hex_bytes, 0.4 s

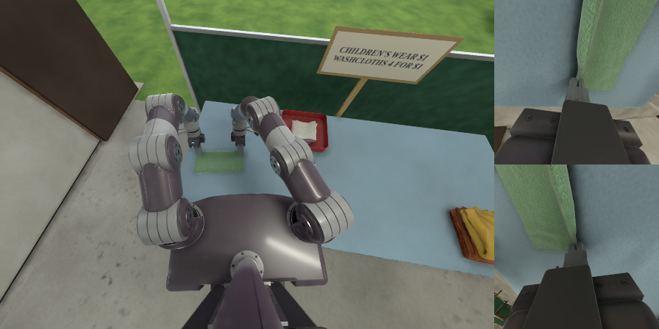R -33 811 459, 1 95 -30, -3 30 95, 2. L -259 811 449, 1 95 -31, 2 -31 -95, 3. Base. Camera 836, 0 91 42, 100 0 0

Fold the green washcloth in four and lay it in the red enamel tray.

803822824800800800FFF7FC7D981E800800800FFF800800800
